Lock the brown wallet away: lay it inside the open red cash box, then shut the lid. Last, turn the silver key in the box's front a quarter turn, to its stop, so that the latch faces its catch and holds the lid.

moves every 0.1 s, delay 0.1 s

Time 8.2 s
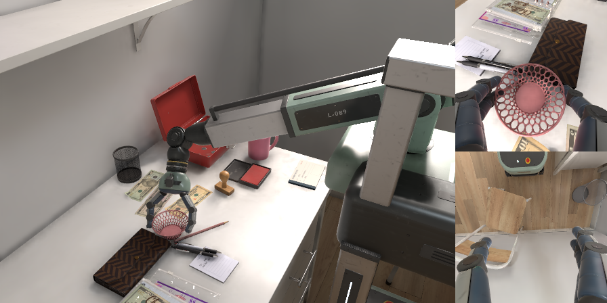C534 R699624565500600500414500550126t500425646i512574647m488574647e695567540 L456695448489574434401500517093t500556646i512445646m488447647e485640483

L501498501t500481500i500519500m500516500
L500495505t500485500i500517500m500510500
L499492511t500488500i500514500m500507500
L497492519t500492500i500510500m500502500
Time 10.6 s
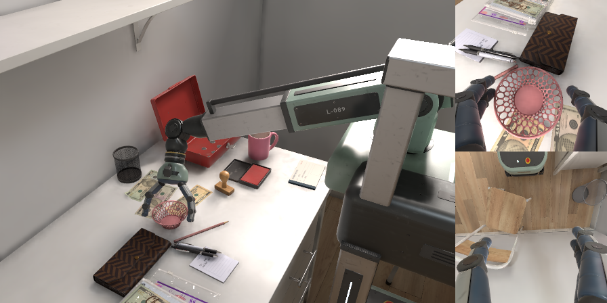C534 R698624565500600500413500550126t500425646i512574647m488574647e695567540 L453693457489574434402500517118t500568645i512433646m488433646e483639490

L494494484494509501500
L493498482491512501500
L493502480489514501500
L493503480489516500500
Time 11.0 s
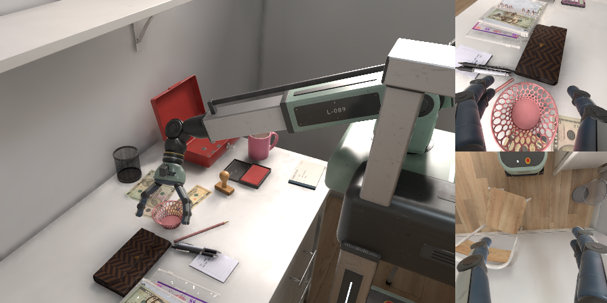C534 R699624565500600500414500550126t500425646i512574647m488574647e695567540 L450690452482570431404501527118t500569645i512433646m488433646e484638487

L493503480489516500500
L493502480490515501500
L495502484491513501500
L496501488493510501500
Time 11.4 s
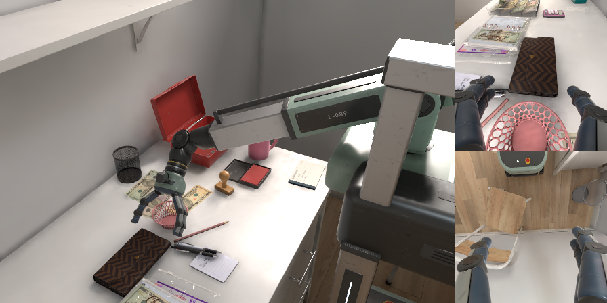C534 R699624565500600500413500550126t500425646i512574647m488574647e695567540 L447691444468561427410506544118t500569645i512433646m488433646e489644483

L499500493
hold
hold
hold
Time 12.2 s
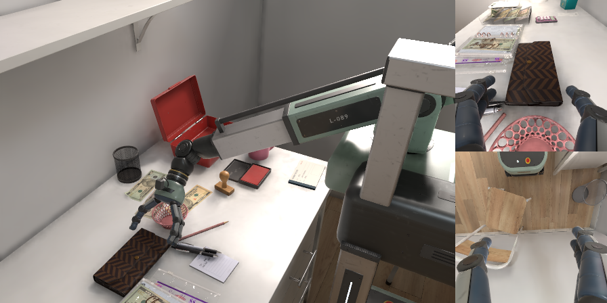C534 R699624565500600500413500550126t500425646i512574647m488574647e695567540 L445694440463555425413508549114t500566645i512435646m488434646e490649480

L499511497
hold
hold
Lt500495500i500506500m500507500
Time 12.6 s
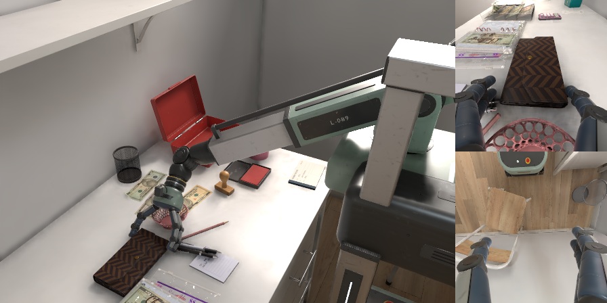C534 R699624565500600500414500550126t500425646i512574647m488574647e695567540 L444698439465555424412508546113t500566645i512435646m488435646e488653480

Lt500488500i500513500m500513500
Lm500513500
Lt500491500i500512500m500513500
Lt500506500i500513500m500501500
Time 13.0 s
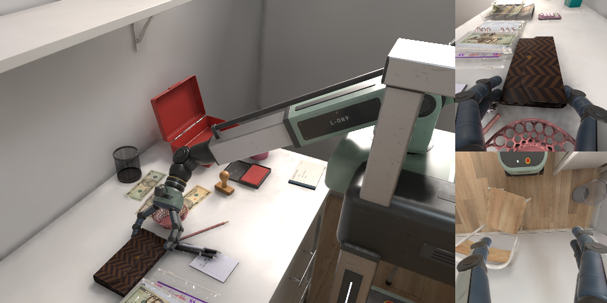C534 R699624565500600500414500550126t500425646i512574647m488574647e695567540 L444698439465555424412508546095t500558645i512446646m488444646e488653480

Lt500500501i500503500m500506501
Lt500488502i500508500m500513501
Lt500475501i500513500m500521501
Lt500472500i500516499m500523500
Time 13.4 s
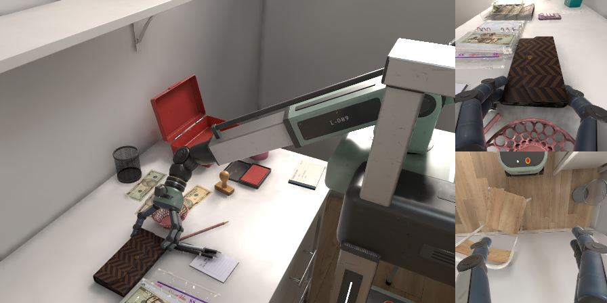C534 R699624565500600500414500550126t500425646i512574647m488574647e695567540 L445698439465555424412508547090t500558646i512455646m488446646e488653480

Lt500472499i500519498m500530498
L501499500t500472497i500514498m500534497
Lt500473496i500510498m500536496
Lt500472496i500506499m500539495
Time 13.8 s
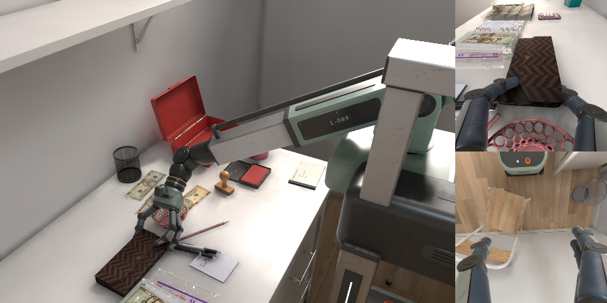C534 R699624565500600500414500550126t500425646i512574647m488574647e695567540 L444698439465555424412508547072t500549646i512474645m488445646e488653480

Lt500474496i500503499m500540494
L501497500t500478497i500501500m500532497
L500489501500500500500t500481498i500499500m500530498
L499479503t500484499i500498501m500528498
L498471505t500486500i500497501m500527499
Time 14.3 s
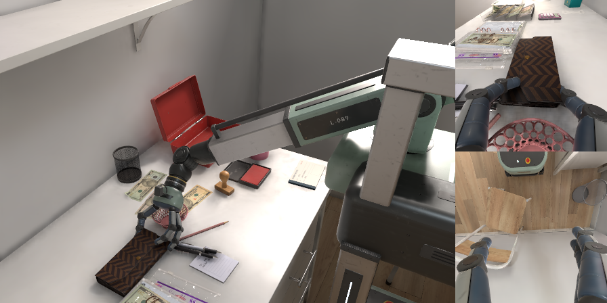C534 R698624565500600500413500550126t500425646i512574647m488574647e695568540 L444698439465555424412508546070t500547645i512475645m488445646e488653480

L496468508t500489500m500526499
L490472513500501501500t500489500i500498500
L483477520500502502500m500529499
L474485529501504503500t500486500m500531498
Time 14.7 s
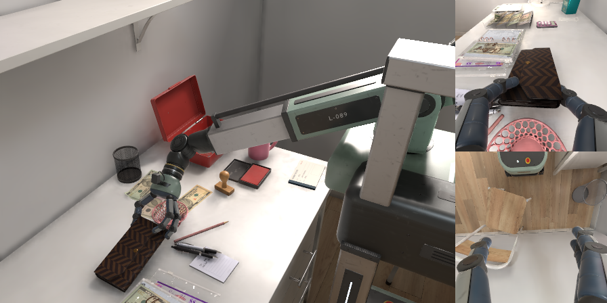C534 R699624565500600500414500550126t500425646i512574647m488574647e695567540 L443689441465555424412508547072t500548645i512473645m488445646e487645482

L467490536501505504500t500485499i500501500
L465494541501506504500t500483499i500502500
L469495542501506503500t500482499m500531498
L480496542501505502500
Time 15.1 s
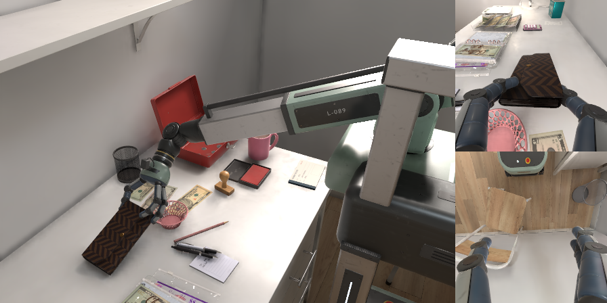C534 R698624565500600500413500550126t500425646i512574647m488574647e695567540 L432684453459554427414504551072t500549646i512473645m488447646e480642491

L493498541500505500500t500483499m500527498
L508501544499504498500t500484499i500499500m500525498
L520502547498504497500t500485499
L528503550498503497500i500498500
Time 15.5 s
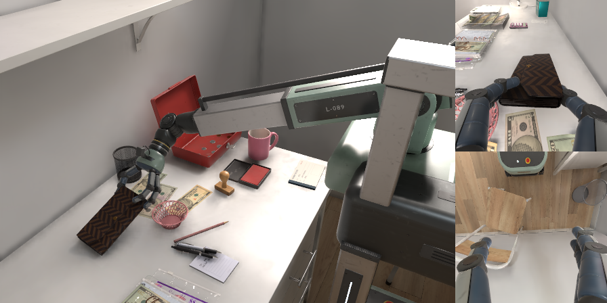C534 R698624565500600500414500550126t500425646i512574647m488574647e695567540 L428684469455555430417504556071t500549646i512474645m488447646e477642503

L532504551498502498500t500486499m500524499
L530504548m500525499
L527506543
L520509532m500527498
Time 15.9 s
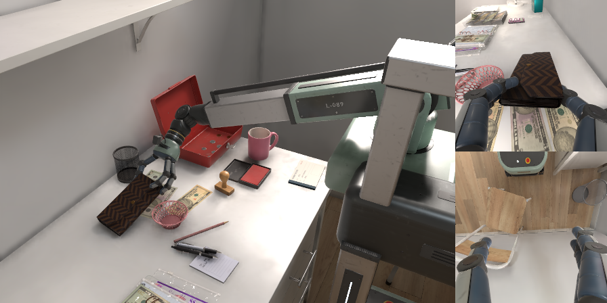C534 R698624565500600500413500550126t500425646i512574647m488574647e695567540 L436686484454554430419507559072t500549645i512472645m488447646e486644518

L514514523
L509518513
L506521508
L504520505
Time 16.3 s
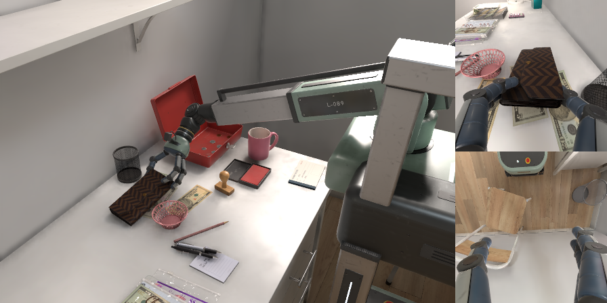C534 R699624565500600500413500550126t500425646i512574647m488574647e695567540 L443691496454554429419508559073t500550645i512472645m488447646e491648526

L503518504t500488500m500520499
L502512502t500496500m500507500
Lt500501500i500499500m500499500
Lt500503500i500497500m500498500
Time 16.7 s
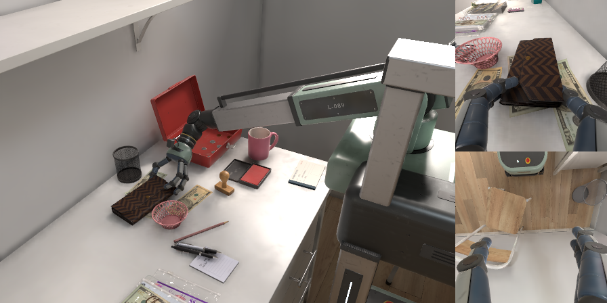C534 R699624565500600500414500550126t500425646i512574647m488574647e695567540 L444698497454554429419508559074t500550645i512472645m488446646e492654527

Lt500505500i500494500m500496500
Lt500515500i500467501m500485501
Lt500515500i500470501
Lt500508500i500475500m500490500
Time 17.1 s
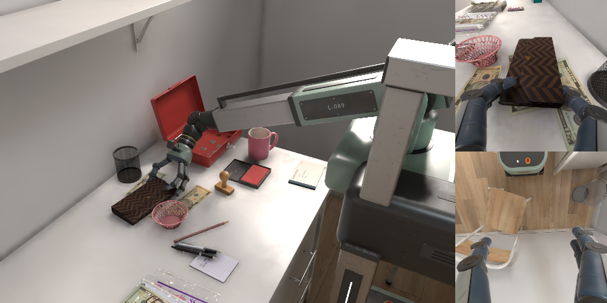C534 R699624565500600500414500550126t500425646i512574647m488574647e695567540 L444698497454554429419508559082t500555645i512468645m488442646e492655527

Lt500500501i500489499m500502500
Lt500497500m500507500
Lt500498500m500508500
hold
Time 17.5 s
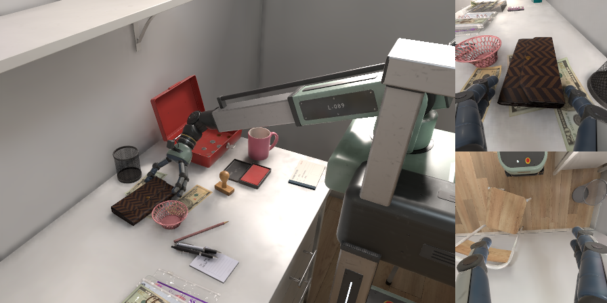C534 R699624565500600500414500550126t500425646i512574647m488574647e695567540 L444698497454554430419508559112t500565646i512439646m488432647e491655527

hold
L501487500t500502500i500498500m500498500
L501477499501500500500t500504500i500496500m500496500
L500468499504497502500i500496500
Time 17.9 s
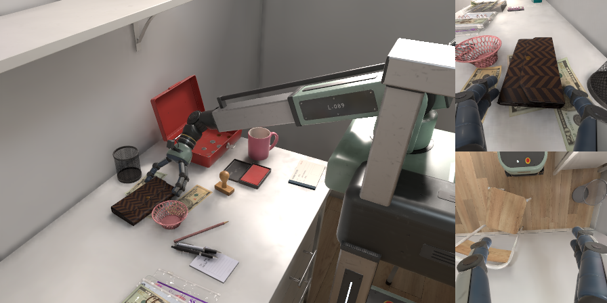C534 R699624565500600500414500550126t500425646i512574647m488574647e695567540 L444698497454554430419508559108t500563645i512438646m488438647e492654527

L500468498509492505500
L498472497517485510500
L498477495525479514500
L497480494532472518500
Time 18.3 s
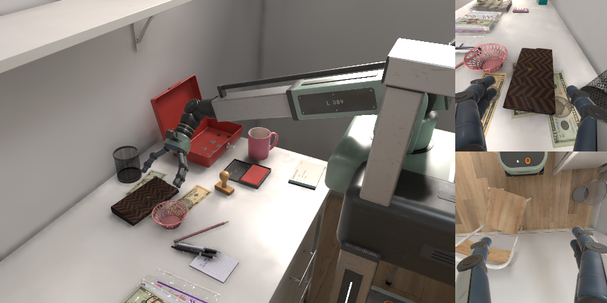C534 R699624565500600500413500550126t500425646i512574647m488574647e695567540 L444687497457559432415498552116t500567645i512434646m488434647e490643526

L496481493535466520500
L496485492536462521500
L496489492535459519500
L496492492533457518500
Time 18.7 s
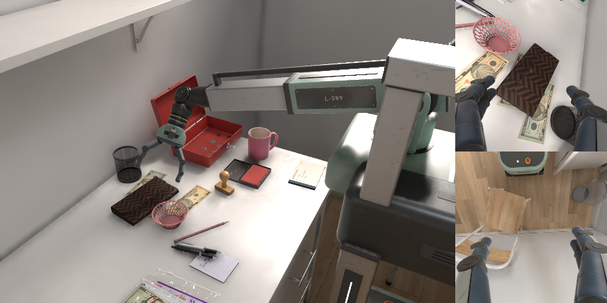C534 R699624565500600500414500550126t500425646i512574647m488574647e695567540 L443682495465576444407464509116t500567645i512434646m488434647e485629517

L496494493531455516500
L496496492529453514500
L496497492527451512500
L495498492525450510500
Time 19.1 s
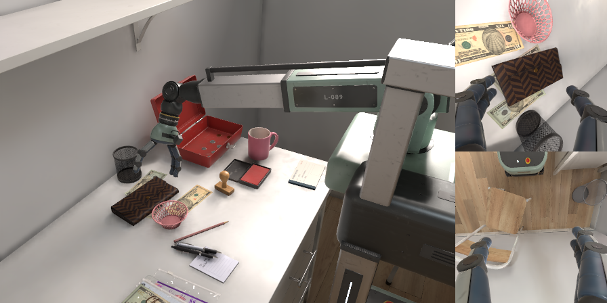C534 R699624565500600500414500550126t500425646i512574647m488574647e695567540 L441680493475588461429456446116t500567645i512434646m488434647e480621507

L496499492523449509500
L496499492521448508500
L496500493519447507500
L496502493517446506500
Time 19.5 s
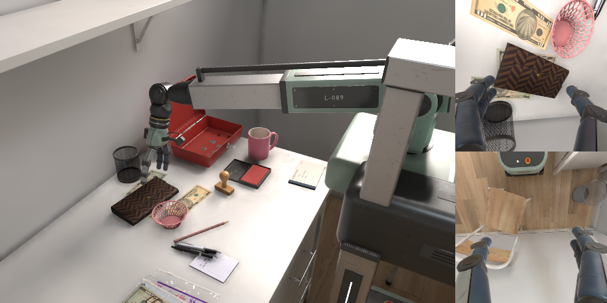C534 R698624565500600500414500550126t500425646i512574647m488574647e695567540 L440680490484596475481473406116t500567645i512434646m488434647e473618497

L496504492515445505500
L496505493513446505500
L497505493510450504500
L498504495508459503500
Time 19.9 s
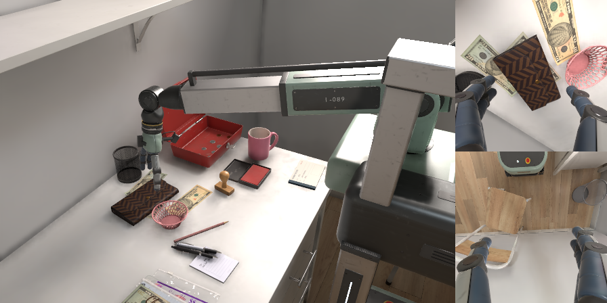C534 R698624565500600500413500550126t500425646i512574647m488574647e695567540 L438682488491599486546492412116t500567645i512434646m488434647e468617490

L499503496505470502500
L499501498503483501500
L500500499
hold
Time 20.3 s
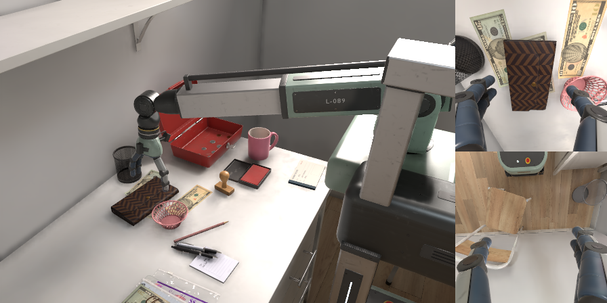C534 R698624565500600500414500550126t500425646i512574647m488574647e695567540 L437684487493599490577499436116t500567645i512434646m488434647e466619487

hold
L501498500
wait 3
L501497500
hold
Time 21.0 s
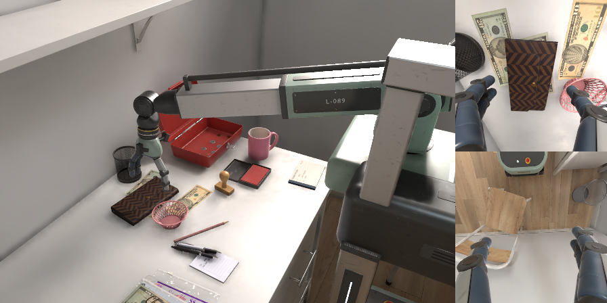C534 R698624565500600500414500550126t500425646i512574647m488574647e695567540 L437684487493599490579500438116t500567645i512434646m488434647e466619486

hold
hold
L500508500t500498500i500501500
L500517499t500493501i500504501m500503501
L499527499t500497500i500503500m500503500
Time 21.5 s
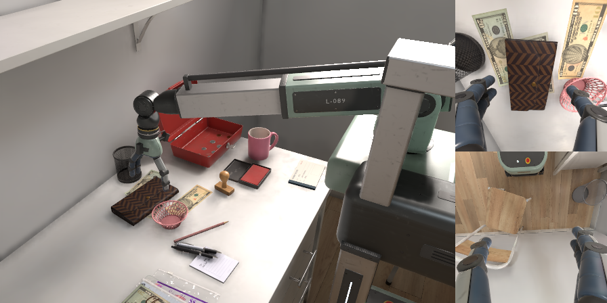C534 R699624565500600500414500550126t500425646i512574647m488574647e695567540 L437684487493599490579500438116t500567645i512434646m488434647e466619486

L499531499t500494501i500505501m500504501
L499529499t500489502i500509502m500508502
L499524499500500501500t500502500i500499500m500499500
L500514499t500499500i500503500m500502500
